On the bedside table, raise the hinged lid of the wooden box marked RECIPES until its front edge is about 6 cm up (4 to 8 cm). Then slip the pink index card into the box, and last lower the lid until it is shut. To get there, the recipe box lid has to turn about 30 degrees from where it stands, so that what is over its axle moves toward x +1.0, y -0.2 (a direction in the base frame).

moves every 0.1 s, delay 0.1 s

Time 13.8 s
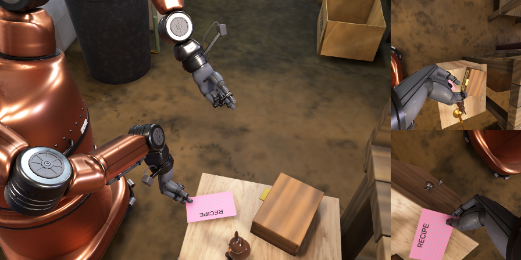C546 R490705379578549462456587521000t513530605i514544606m505537563r491534556e429625338 L519640406564528428497408462011t512478605i513444605m505464563r491466555e458544465

Rt501515494i501491496m500500497
Ri501494497r500500497
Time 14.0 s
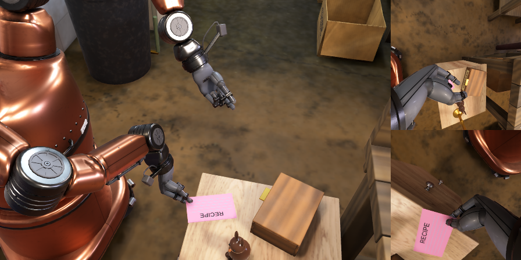C546 R490705379578549461456587521000t513529605i515541605m505537562r491534555e429625338 L519640406564528428497408462011t512478605i513444605m505464563r491466555e458544465

R500498500t502513496m500500497
R500491500t502512496i501496498r500500498
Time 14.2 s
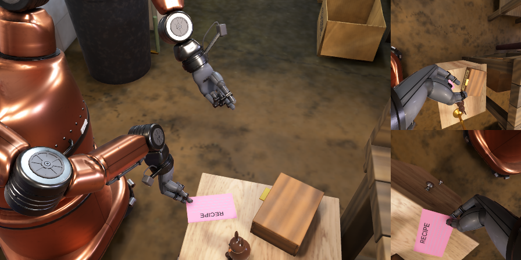C546 R490705379579548461457587521000t512530605i515541605m505537560r491534553e429625338 L519640406564528428497408462011t512478605i513444605m505464563r491466555e458544465

R500482500i500496498m500500497r500500498
R500473500t501511496i500497498r500500498
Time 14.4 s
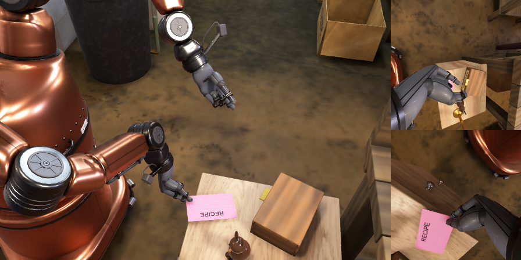C546 R490702379579548461457588521000t513530605i515541605m505537558r491534552e429624338 L519640406564528428497408462011t512478605i513444605m505464563r491466555e458544465

R499466499500498501500t501510497i500498499m500500497r500500498 L500501499
R500465493498494502500t502510497r500500498 L502509496499499501500
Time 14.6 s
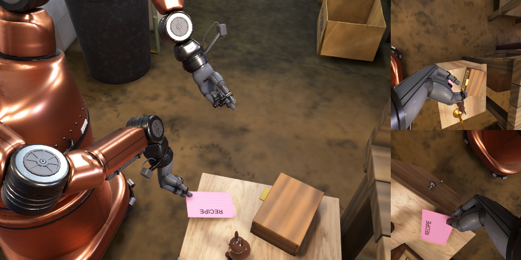C546 R490696379579549462456587521000t512530604i514540605m505537557r492534551e430621336 L519640406564528428497408462011t512478605i513444605m505464563r491466555e458544465

R501467487496489504500m500500498r500501498 L504519491497498502500
R502473484496486505500 L507531486495497503500
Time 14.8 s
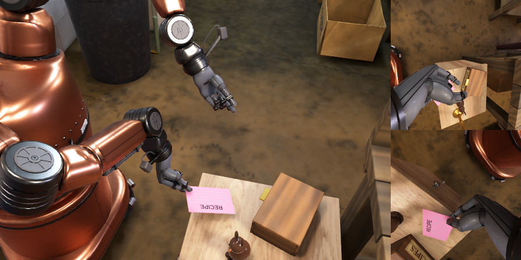C546 R490688377580549466453587517000t512530604i514540605m505537555r492534549e430615333 L520642405564528428498407463011t512478605i513444605m505464563r491466555e459546465

R502477482496484505500i500499499m500501498r500501498 L509539482495497504500
R502479481495483506500e493477484 L510544480494496504500
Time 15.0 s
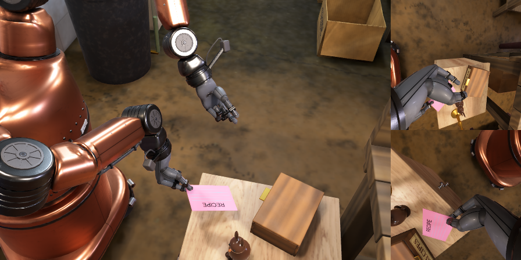C546 R491683373581552473449585509000t513530604i514540605m505537554r491535548e429609329 L522650401565526429501406466011t512478605i513444605m505464563r491466555e463553464

R502478481495483506500r500501499e492478485 L511546480494495504500
R502478482496484506500 L511547480494496505500
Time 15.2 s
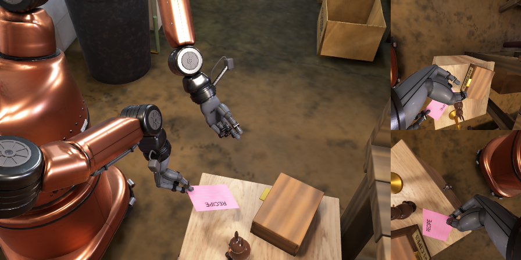C546 R491678369582554482444583498000t513531604i514541605m505538553r491535547e428604325 L524660397566525430505405471011t512478605i513444605m505464563r491466555e468563462

R502479482496484505500 L511546479493496505500
R502481483495485505500 L510544480494496504500
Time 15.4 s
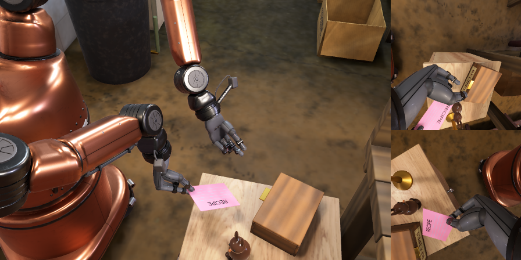C546 R492673366581557491442581489000t513531604i514541605m505538553r491536547e426598322 L527671392567525430510404475011t512478605i513444605m505464563r491466555e472574460

R502483485496487505500 L509540482495496503500
R501487488497490503500 L507531485496497503500
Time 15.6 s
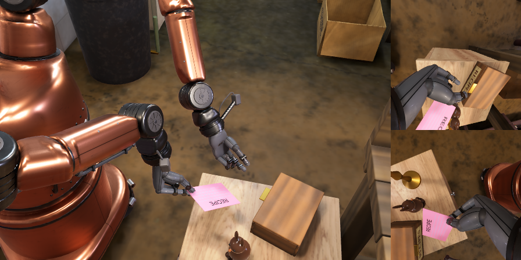C546 R492670362580560498441578479000t513531604i514541605m505538553r491536547e424593320 L529680388569524432513403480011t512478605i513444605m505464563r491466555e473585457

R501491492498493502500 L505522490497498502500
R500495497 L502511495498499501500
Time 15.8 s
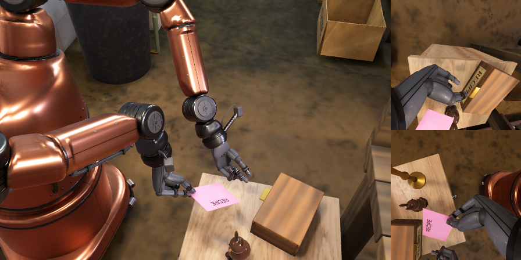C546 R493667360579562502441576474000t513531604i514541605m505538553r491536547e423590318 L531687385570523432516403483011t512478605i513444605m505464563r491466555e474594454

hold
hold
